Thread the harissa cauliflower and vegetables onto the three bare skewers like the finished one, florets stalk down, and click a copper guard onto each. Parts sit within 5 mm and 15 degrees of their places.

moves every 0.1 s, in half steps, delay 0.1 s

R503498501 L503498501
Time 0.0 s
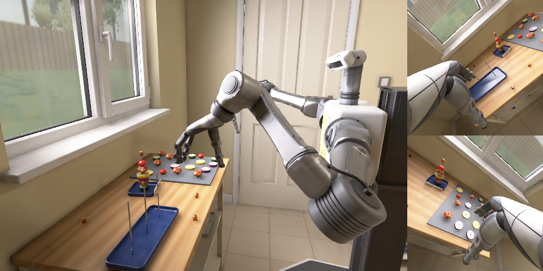C514 R525573559500600500406500535104t509490633i525612635m507613635r489613631e586532629 L497563428500600500594500465104t509510633i525388635m506387635r489387631e566564363

Li499500500m500502500
Li497500500m499521498r499511501
Li494500500m499547484r499545493
Li493500500m500558458r500563468
Lm501542454r501554444
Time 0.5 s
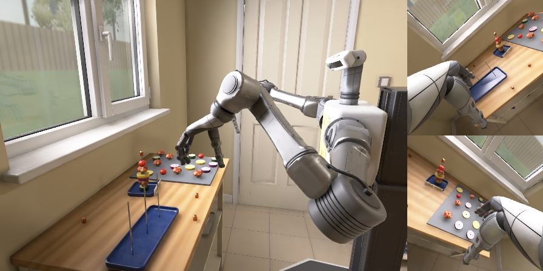C514 R525573559500600500406500535104t509490633i525612635m507613635r489613631e586532629 L497563428500600500594500465088t509510633i520388635m505423627r487417629e566564363

Li497500500m501518467r502525450
Lr501505472
Lm500501493
Lm500500495r500500497
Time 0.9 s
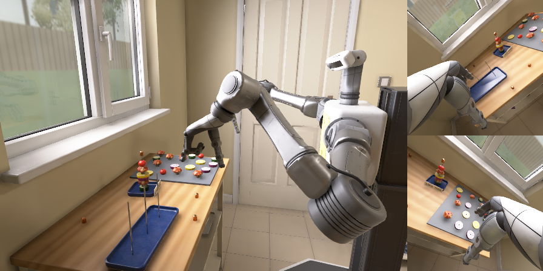C514 R525573559500600500406500535104t509490633i525612635m507613635r489613631e586532629 L497563428500600500594500465073t509510633i516388634m506453585r489457573e566564363

R503496501 L503494501
R503488501e500490500 L503486501e498488501
R503476501e500478500 L504474500e498476501
R503462501e500468500 L504462500e498464501
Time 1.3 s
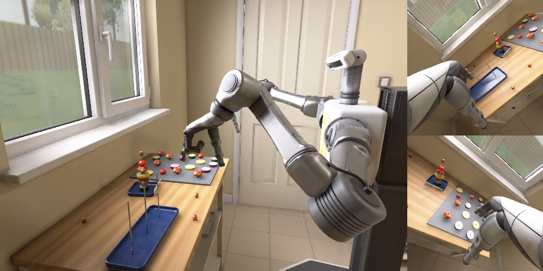C514 R525572559500600500406500535104t509490633i525612635m507613635r489613631e586531629 L497562428500600500594500465074t509510633i516388634m506453581r489457571e566563363

R503452503e499464498 L505452502e498456501
R503454503e497462499 L503454503e496456502
R503454501e497458499 L503452501e498454501
R503452501e497456499 L503452501e498452501
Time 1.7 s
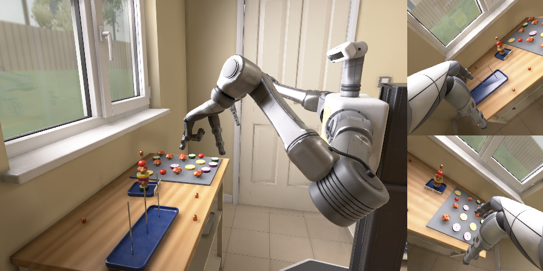C514 R525563559500600500406500535104t509490633i525612635m507613635r489613631e586524629 L497553428500600500594500465074t509510633i516388634m506453581r489457571e566555363

R503452501e497456499 L503452501e500452500
R504452500e499454498 L503450501e498450501
R504458500e499460498 L503456501e498456501
R503464501e497466499 L503464501e498464501
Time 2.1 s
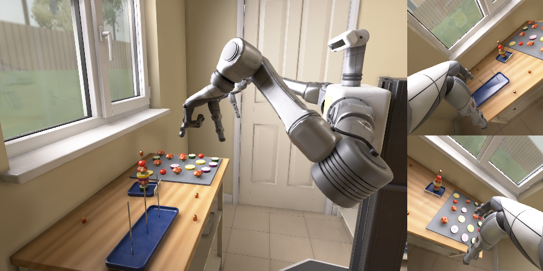C514 R525553559500600500406500535104t509490633i525612635m507613635r489613631e586514628 L497543428500600500594500465074t509510633i516388634m506453581r489457571e566545363

R503460501e497462499 L503458501e498460501
R503452501e497456499 L503452501e498452501
R503452501e500456500 L505450502e500452500
R503456501e500460500 L505456502e500458500
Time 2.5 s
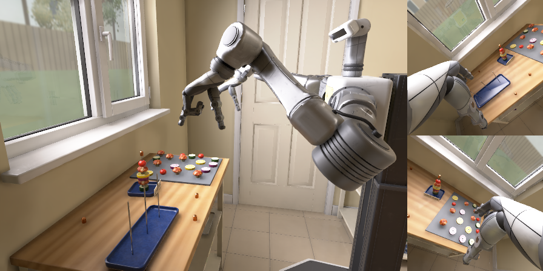C514 R525545559500600500406500535104t509490633i525612635m507613635r489613631e586506628 L497535428500600500594500465074t509510633i516388634m506453581r489457571e566537363

R503460501e500464500 L503460501e498460501
R503466503e498470501 L503466501e498466501
R503464503e498466501 L503462501e498462501
R503456501e497458499 L504454500e498456501
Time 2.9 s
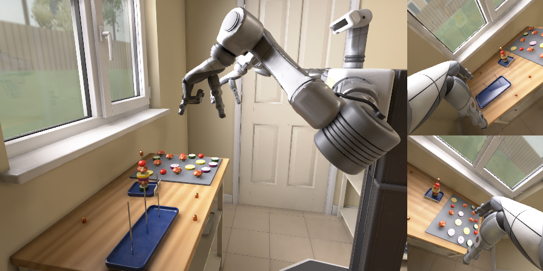C514 R525537559500600500406500535104t509490633i525612635m507613635r489613631e586498628 L497527428500600500594500465074t509510633i516388634m506453581r489457571e566529363

R503452501e497456499 L504452500e498452501
R504454500e497458499 L505454502e500454500
R504460500e498460501 L503458503e500458500
R503470501e498466501 L503468501e500466500
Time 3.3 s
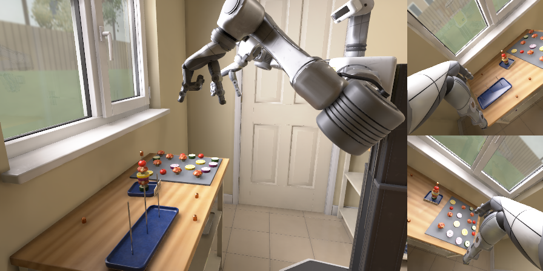C514 R525528559500600500406500535104t509490633i525612635m507613635r489613631e586489629 L497518428500600500594500465074t509510633i516388634m506453581r489457571e566520363

R503480501 L503480501
R503492501
hold
hold
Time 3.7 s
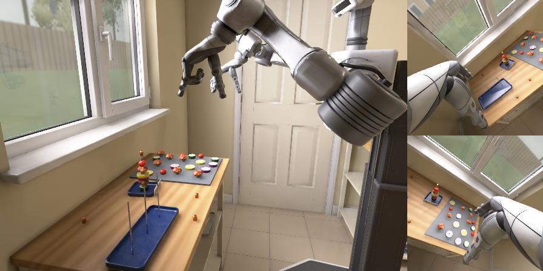C514 R525525559500600500406500535104t509490633i525612635m507613635r489613631e586484629 L497515428500600500594500465074t509510633i516388634m506453581r489457571e566516363

hold
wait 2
R503498503
B501499498
B507495489
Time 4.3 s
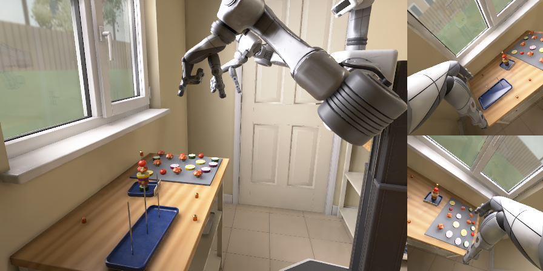C514 R525525559500600500406500535104t509490633i525612635m507613635r489613631e586484629 L497515428500600500594500465074t509510633i516388634m506453581r489457571e566515363

B517489473
B528481456
B537474443
B543469434
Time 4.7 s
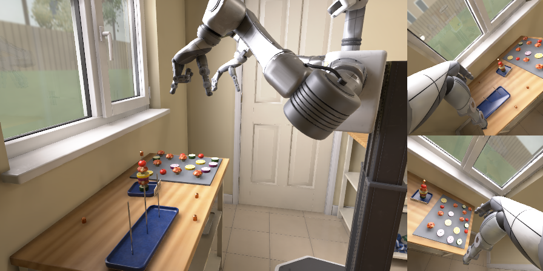C514 R526525577500600501410500543104t509490633i525612635m507613635r489613631e592484639 L487515449500600501590500457074t509510633i516388634m506453581r489457571e553515375

B545467428
B544467428
B541469433
B536474442
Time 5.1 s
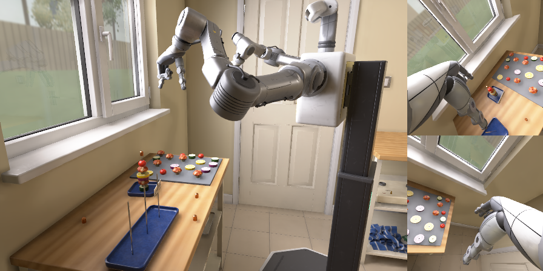C514 R532525621500600500420501560104t509490633i525612635m507613635r489613631e609484666 L468515504500600500580500440074t509510633i516388634m506453581r489457571e520515415

B528481456
B517488472
hold
hold
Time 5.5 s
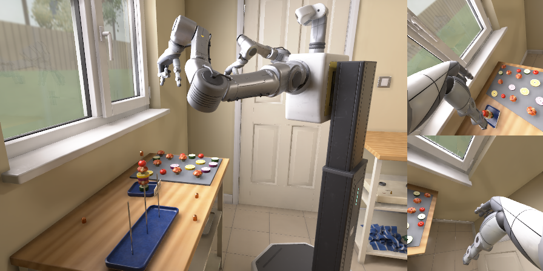C514 R541526645500600499428501569104t509490633i525612635m507613635r489613631e624484683 L464515535500600499573499431074t509510633i516388634m506453581r489457571e503516445

hold
hold
hold
hold
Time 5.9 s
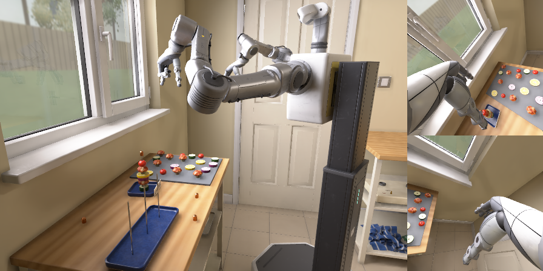C514 R541525642500600500427500569104t509490633i525612635m507613635r489613631e624484683 L464515532500600500573500431074t509510633i516388634m506453581r489457571e503516445

hold
hold
hold
hold
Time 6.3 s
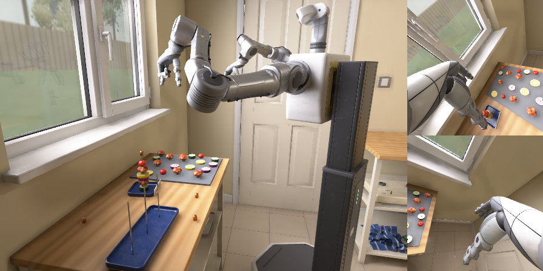C514 R541525643500600500428500569104t509490633i525612635m507613635r489613631e624484683 L464515533500600500573500431074t509510633i516388634m506453581r489457571e502515446

hold
hold
hold
hold
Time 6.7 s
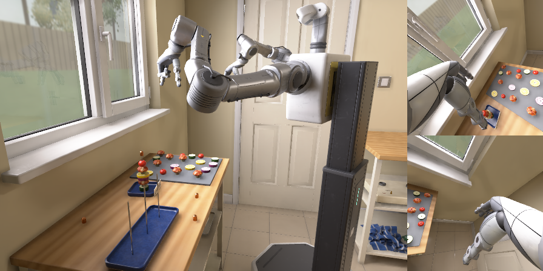C514 R540525643500600500427500569104t509490633i525612635m507613635r489613631e624484683 L464515533500600500573500431074t509510633i516388634m506453581r489457571e502515446

hold
hold
hold
hold
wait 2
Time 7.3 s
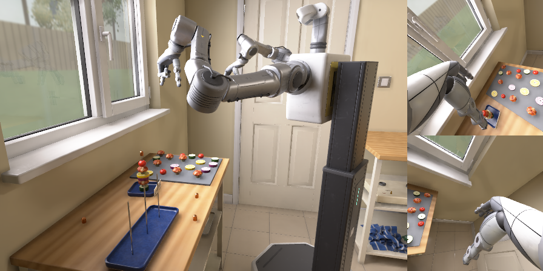C514 R540525643500600500427500569104t509490633i525612635m507613635r489613631e624484683 L464515533500600500573500431074t509510633i516388634m506453581r489457571e502515446

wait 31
Le493512510
Le481540531
Le469564553
Le466570566
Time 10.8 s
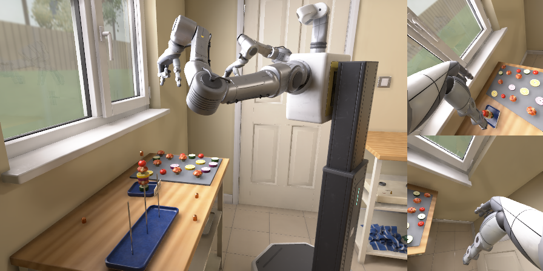C514 R541525643500600500428500569104t509490633i525612635m507613635r489613631e624484683 L464515533500600500573500431074t509510633i516388634m506453581r489457571e501519448

Le468566571
Le472560574
Le481540555
hold
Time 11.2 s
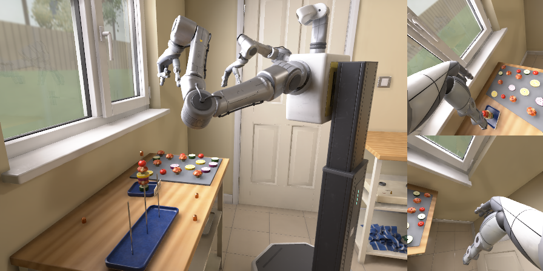C514 R540525643500600500427500569104t509490633i525612635m507613635r489613631e624484683 L464515533500600501573500431074t509510633i516388634m506453581r489457571e495533461

hold
hold
hold
hold
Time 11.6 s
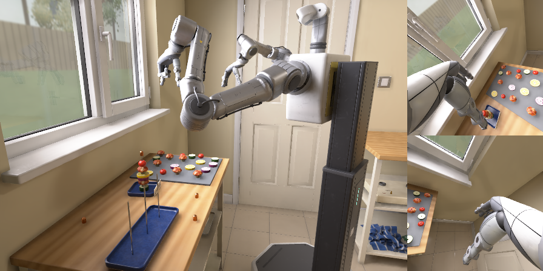C514 R541525643500600500427500569104t509490633i525612635m507613635r489613631e624484683 L464515533500600500573500431074t509510633i516388634m506453581r489457571e494535465

hold
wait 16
L508506507500502500500t500497501i500505501e504496489
L514520516501502497500t501494501i500508501e512492473
L524540529503506497500t502491501i500511501e522486455
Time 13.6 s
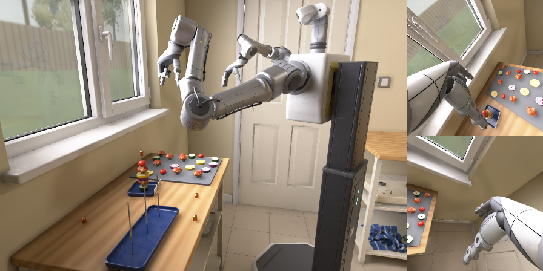C514 R540525643500600500427500569104t509490633i525612635m507613635r489613631e624484683 L464516533500600500572500431073t509510633i516389635m506453581r489457571e494535464

L534558542506508493500t502489500i500510500e528482446
L542574554507510492500t502491500i500510500e528484450
L546582558507512490500t502491500i500510500e519510478
L545586561507512490500t502491500i500505500e510542507
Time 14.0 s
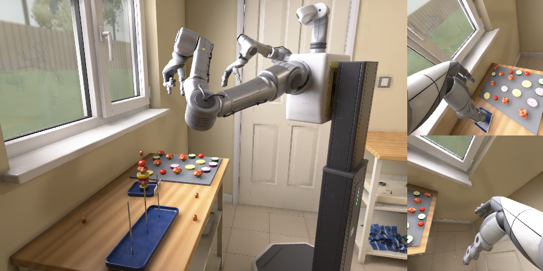C514 R541525643500600500427500569104t509490633i525612635m507613635r489613631e624484683 L470527541505600502569498427053t511497634i516403635m506453581r489457571e499531454

L546586563509512491500t501497500i500505500
L546586563509512491500t501497500i500503500
L545584561507512490500t501497500
L547584560507512490500
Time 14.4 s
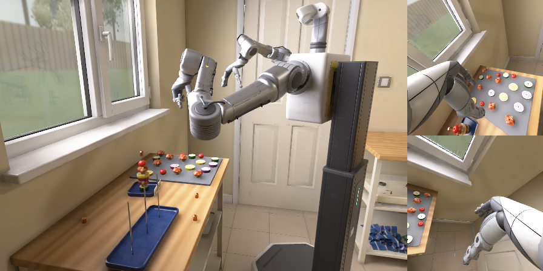C514 R540525643500600500428500569104t509490633i525612635m507613635r489613631e624484683 L479545554511599506562498422043t512491634i516410635m506453581r489457571e501541456

L547584560507512492500
L546586563507512492500t500499500i500504500m500500499e519576542
L543586562507512490500t500501500i500501500e522576545
L543584562507510490500i500501500
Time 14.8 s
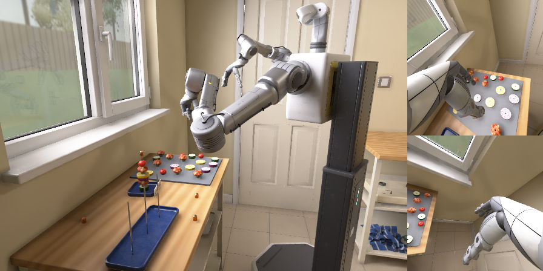C514 R541525643500600500427500569104t509490633i525612635m507613635r489613631e624484683 L488562566518598509555497417039t512487634i516412635m506453580r489457571e504554463

L545584561507510492500t500499500i500498500
L547586560507512492500t500499500
L545584561507512492500
L545584561507512490500
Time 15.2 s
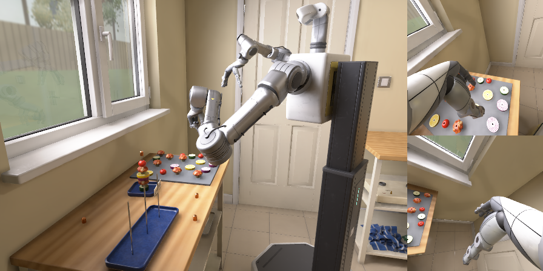C514 R540525643500600500427500569104t509490633i525612635m507613635r489613631e624484683 L497580579526596511548497412039t512487634i516412635m506453580r489457571e510568471

L543586562507512490500
L542586560507510492500
L542584560507510492500
L541580556507510492500
